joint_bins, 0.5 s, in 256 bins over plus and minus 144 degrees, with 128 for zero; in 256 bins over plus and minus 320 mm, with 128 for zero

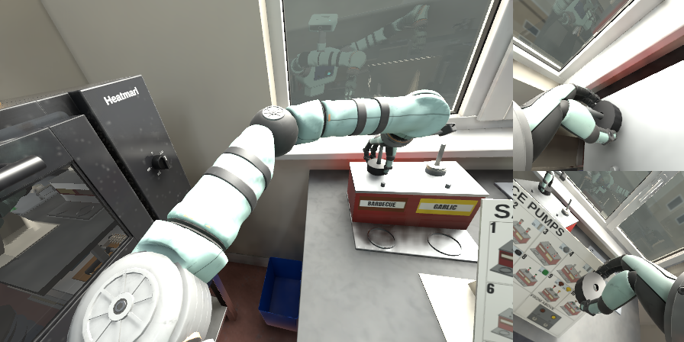R joints 115 71 -82 75 133 -77 18, 633 -241 296, 0 1 -100, 83 56 0, 47, tips 13 9 105, 19 69 105, 6 69 106. L joints 108 51 -93 66 107 -108 136, 677 282 154, 0 -1 -100, -45 -89 0, 47, tips 13 -9 105, 20 -69 105, 5 -68 105. Torso joints 181. Base. Head 54 26. Camera 160 72 498, 43 73 -54, 79 -59 -17

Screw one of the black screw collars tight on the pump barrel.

128 128 128 128 128 128 128 101 128 128 128 128 128 128 128 128 128 116 141 144 138 120 159 63 102 128 128 128 128 128 128 128 129 128 128 128 128 128 128 128
